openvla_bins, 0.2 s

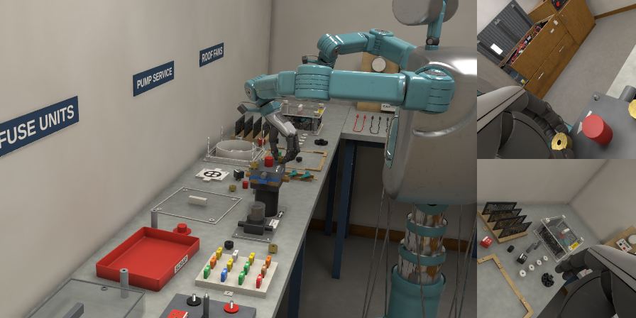R 299 -245 2118, -3 95 32, 1 -32 95, 96, tips 15 -12 123, 24 105 124, 6 106 125. L 130 -4 1674, -4 95 31, -82 -21 53, 15, tips 15 -31 123, 23 -61 125, 6 -62 124. Base. Camera 699, 4 -95 -32

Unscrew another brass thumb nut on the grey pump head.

128 128 128 128 128 128 255 128 128 128 128 128 128 128 128 128 128 128 128 131 98 118 1 128 127 128 128 130 127 128 128 128 128 128 128
